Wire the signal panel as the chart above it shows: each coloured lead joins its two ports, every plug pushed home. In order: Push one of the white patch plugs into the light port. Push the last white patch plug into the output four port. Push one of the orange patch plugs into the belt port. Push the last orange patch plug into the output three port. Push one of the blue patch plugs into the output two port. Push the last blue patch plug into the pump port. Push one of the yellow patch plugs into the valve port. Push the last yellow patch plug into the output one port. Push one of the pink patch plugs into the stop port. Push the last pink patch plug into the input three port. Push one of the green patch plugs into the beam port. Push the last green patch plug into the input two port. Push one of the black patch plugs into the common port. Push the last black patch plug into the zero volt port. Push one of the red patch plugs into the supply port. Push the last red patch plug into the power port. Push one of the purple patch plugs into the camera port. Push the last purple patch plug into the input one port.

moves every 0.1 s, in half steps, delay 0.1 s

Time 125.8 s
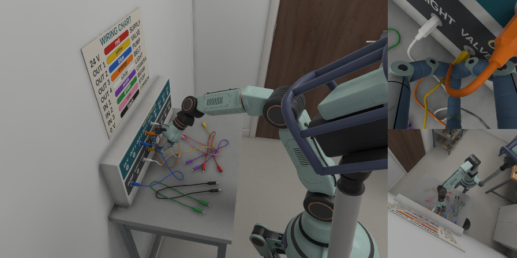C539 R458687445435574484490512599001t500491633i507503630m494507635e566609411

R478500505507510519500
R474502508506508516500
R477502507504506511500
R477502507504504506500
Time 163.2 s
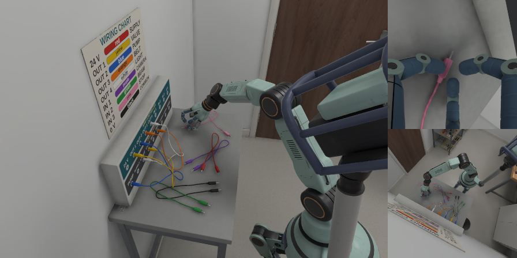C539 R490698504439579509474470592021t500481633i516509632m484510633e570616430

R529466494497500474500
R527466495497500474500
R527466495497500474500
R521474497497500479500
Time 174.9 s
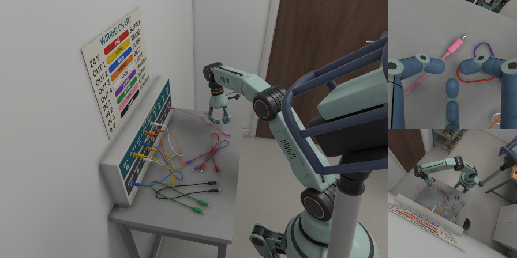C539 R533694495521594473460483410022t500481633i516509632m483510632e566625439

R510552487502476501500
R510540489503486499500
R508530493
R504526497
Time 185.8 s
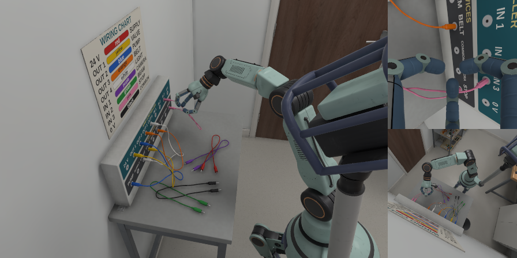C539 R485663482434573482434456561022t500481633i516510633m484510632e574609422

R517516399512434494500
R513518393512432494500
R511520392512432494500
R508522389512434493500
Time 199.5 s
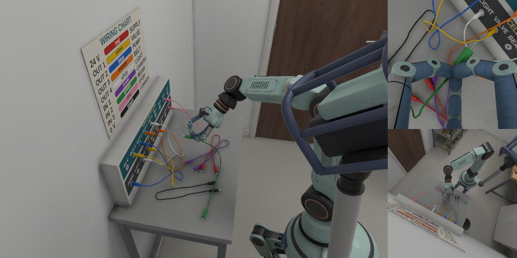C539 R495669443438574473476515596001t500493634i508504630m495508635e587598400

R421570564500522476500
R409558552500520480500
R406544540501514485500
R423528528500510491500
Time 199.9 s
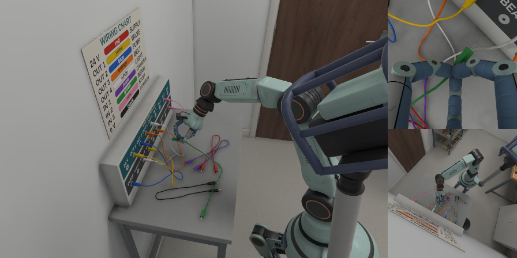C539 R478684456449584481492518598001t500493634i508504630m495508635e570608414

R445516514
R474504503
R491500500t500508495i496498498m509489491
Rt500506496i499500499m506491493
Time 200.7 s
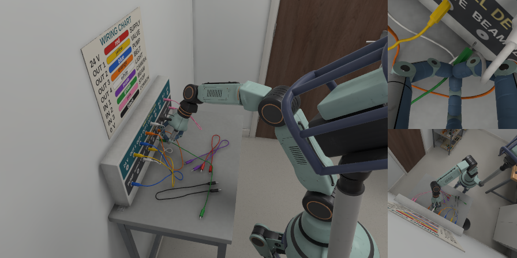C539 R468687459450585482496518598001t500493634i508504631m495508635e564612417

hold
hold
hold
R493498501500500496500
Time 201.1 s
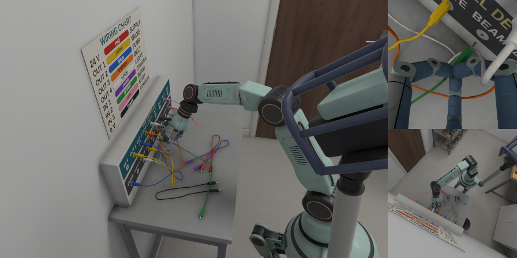C539 R468687459450585482496518598001t500493634i508504631m495508635e564612417

R488496501499502493500
R486496502499502493500
R486496502498502495500
R490500502
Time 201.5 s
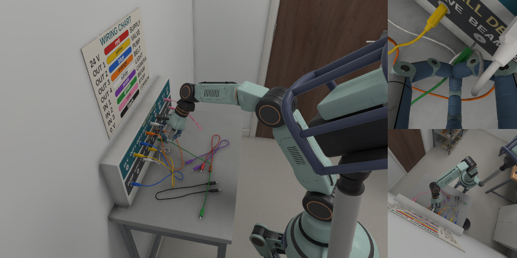C539 R466686459454587482498519598001t500493634i508504631m495508635e561615418

R495506502
R497510501
R497510501
R495502502
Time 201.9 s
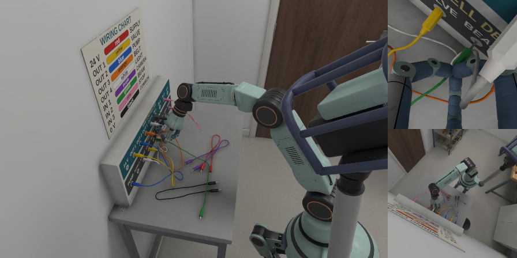C539 R465688460455587482498519598001t500493634i508504631m495508635e560616419

R491496500t500506496
R491496500i498499499m507491493
R493500501t500507495i497499498m508490492
Ri496498497m509490491
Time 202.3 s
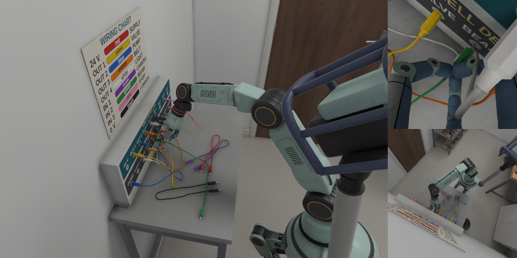C539 R464687460455587482498519598001t500493634i508504631m495508635e560616419

Rt500508494m510489490
Rt500509493i495498496m511489489
hold
R495500502502500501500t500509494m511489490
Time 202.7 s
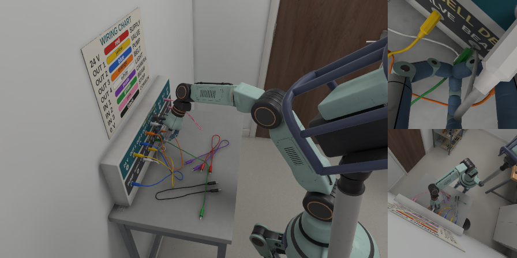C539 R464687460455587482498519598001t500493634i508504630m495508635e560616419

R490500502506504510500
R488500501510510520500
R483498503515514529500
R476500504518516533500
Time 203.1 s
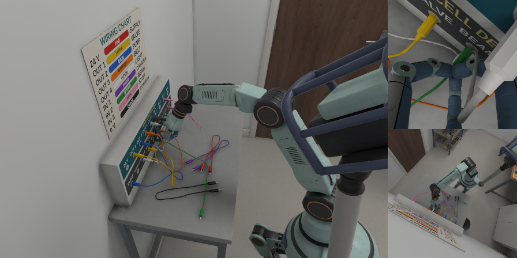C539 R462687460445583489501514599001t500493634i508504630m494508635e564612415

R472502507515516529500
R471500510512512521500
hold
R479504508
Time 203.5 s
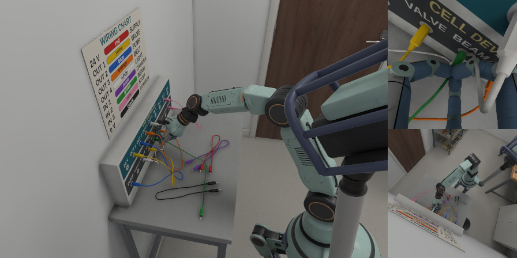C539 R460686460431572501508506600002t500492633i507504629m492508636e567609412

R494506504
R508506502
R511504501
hold
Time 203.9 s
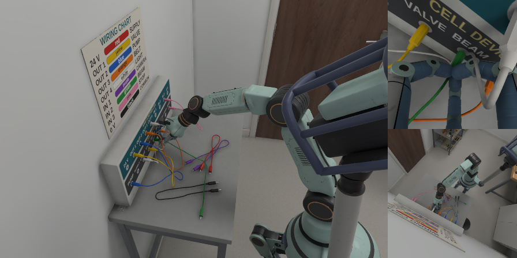C539 R461687460430572502508505600001t500493634i507504630m495509636e569607411

Rt500507496i498499499m508489492
Ri499500499
R500500500499498497500t500506496i500501500m506490493
R498500499485486475500i499500500
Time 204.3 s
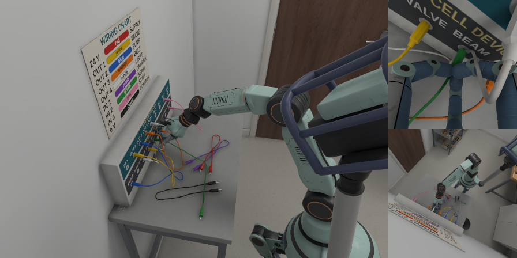C539 R461687460431572502508505600001t500493634i508504630m495509636e569608411

R500500500473476450500
R509502504477480451500
R515502501
R518500495t500506496i497499499m507490493
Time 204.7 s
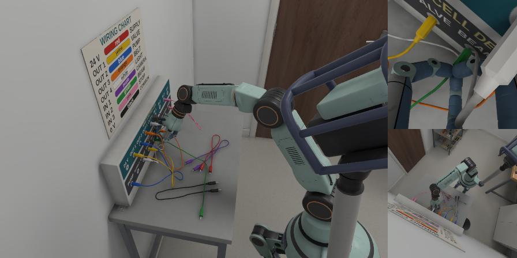C539 R463688460454587483499519598000t500494634i509504631m496508635e560616419

R520500496t500507496i496499498m507491493
R524498496t500507495i495499497m508491493
R532498493t500508494i494498496m509490491
R539500492t500506496i496499498m506492494
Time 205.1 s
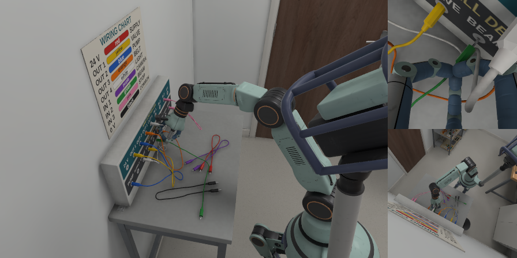C539 R468687459454587483499519598000t500494634i509504631m497507634e564613417

R546500491t500505497i498500499m505492495
R546498491
R542498491
R527500495
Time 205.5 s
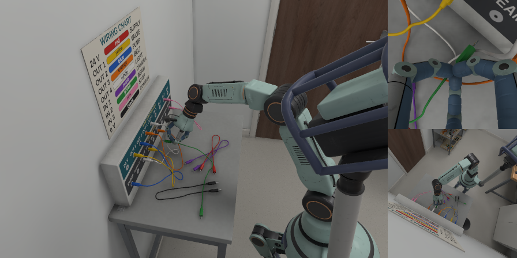C539 R477687457454587483499519598000t500494634i509504631m497507635e570607413

R512502499499500497500
hold
hold
hold
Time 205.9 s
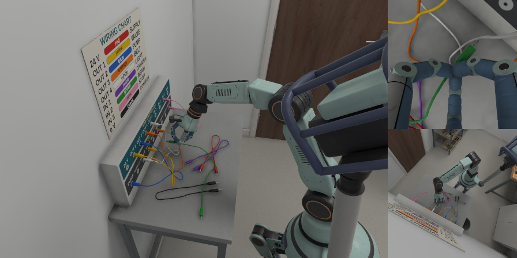C539 R480687457455587482499519598000t500494634i509504631m497507635e571607413

hold
hold
hold
R506498505
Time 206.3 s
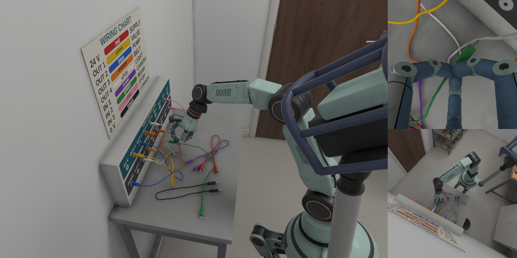C539 R480687457455587482499519598000t500494634i509504631m497507635e571607413

R513496510
R510494516
R500496518
R481498517
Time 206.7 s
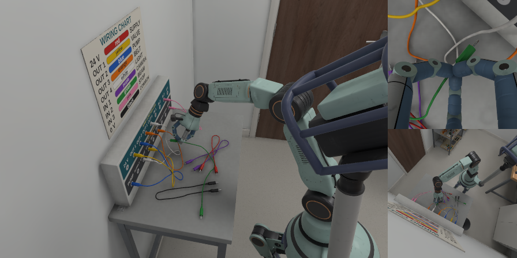C539 R482686459455587482499519598000t500494634i509504631m497507635e571607414

R463500513
R454500509
R455500507
R463500503
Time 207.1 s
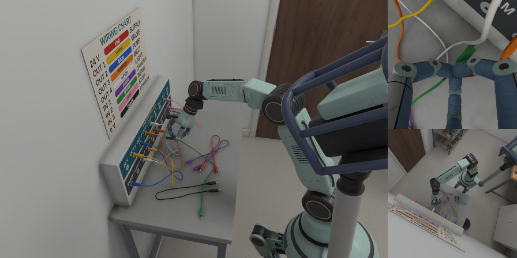C539 R474686462455588482499519598000t500494634i509504631m497507635e565612418

R476500495
R485500489
R492500485
R496500485
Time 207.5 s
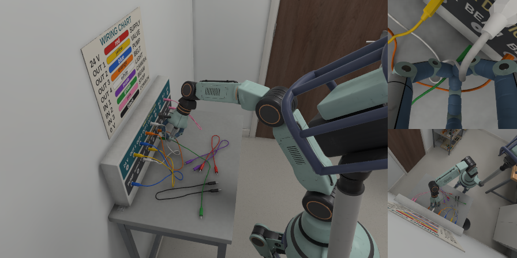C539 R469686461455588482499519598000t500494634i509504631m497507635e563613418

R499500488
hold
hold
hold
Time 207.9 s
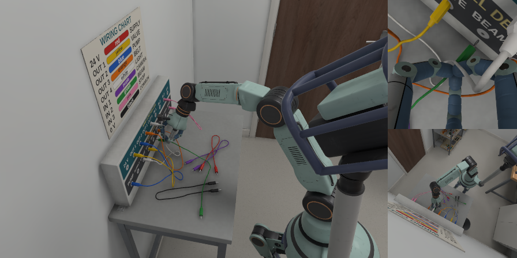C539 R468686459455588483499519598000t500494634i509504631m497507635e563613417

R493498501501496507500
R486498502503492512500
R489502504
R495508502
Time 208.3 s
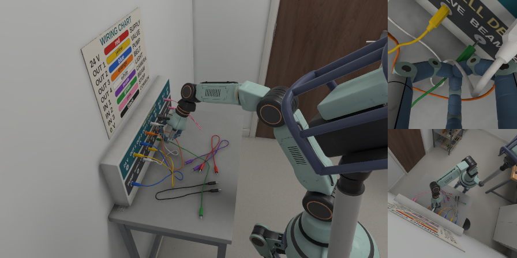C539 R466686459451585482494518598000t500494634i509504631m497507635e563613417

R496510503
R496508503
R495502502
R493496501
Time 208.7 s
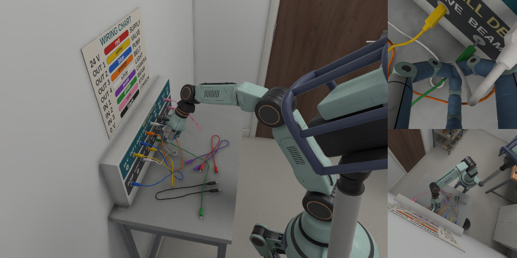C539 R465688460451585482494518598000t500494634i509504631m497507635e562614418

R493496501
R493500501t500506496i497500498
Ri496499497m506492493
R496500500t500507495i495499497m508491492
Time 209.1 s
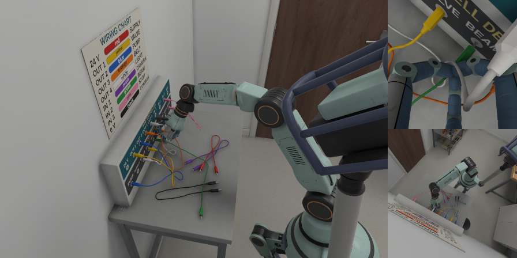C539 R465687460451585482494518598000t500494634i509504631m496507635e562615418

Ri494498497
Rt500508494i494498496m509490491
R496502500501500503500t500509493i493498495m510490490
R491502500504504511500
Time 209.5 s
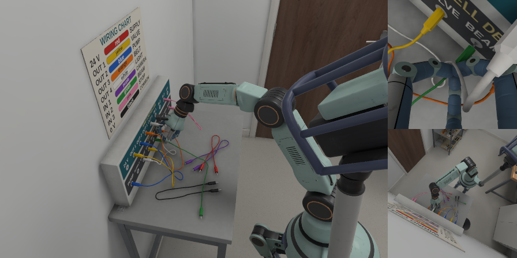C539 R464687460450585482494517598000t500494634i509503631m496507635e562614418

R487500500507508519500
R479498501512512526500
R471500506514516531500
R466502506512514526500
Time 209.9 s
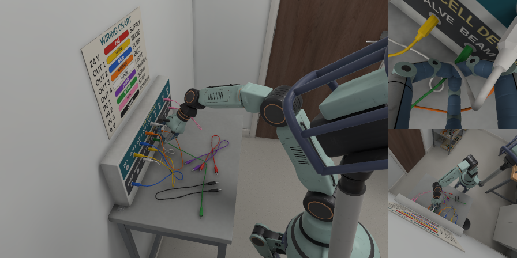C539 R462687460435576493500510600000t500494634i508503631m494506634e566610414

R463502507509510518500
R465504508506506510500t500508495i497499498m512492493
R474504503
R494504499501500503500t500511493i496499497m516493493
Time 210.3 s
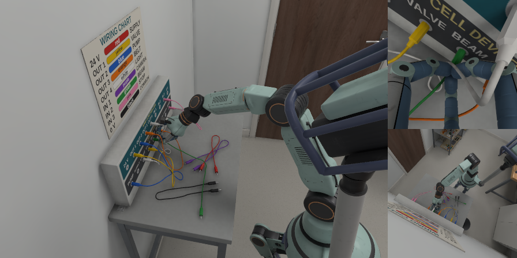C539 R461687461429571499504505600003t500491635i507503630m489504633e568609413

R513504495
R513504495t500512492i495498497m516492492
hold
Rm512491491
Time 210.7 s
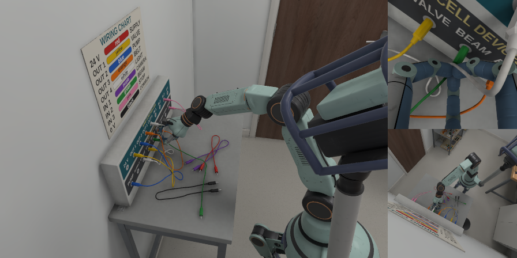C539 R462687460429570499504505600000t500494635i508504631m494505635e569607412

hold
hold
R503500499t500504494i498499497m507494493
Rt500494498i504502500m497500496
Rt500488498i508505502m490504498
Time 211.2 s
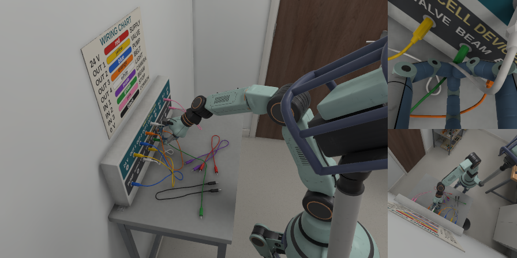C539 R462687460429570499504505600000t500492634i509504630m495505633e569607412

Rt500488499i508505502m488505499
Rm490505501
Rt500498500m496502501
hold
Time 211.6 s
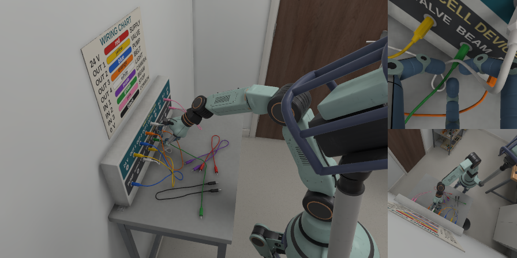C539 R463687460429570499504505600022t500481633i516509632m483510632e570607411

hold
R503500499
R507498499
R520492494500498500500
R538486489503494499500
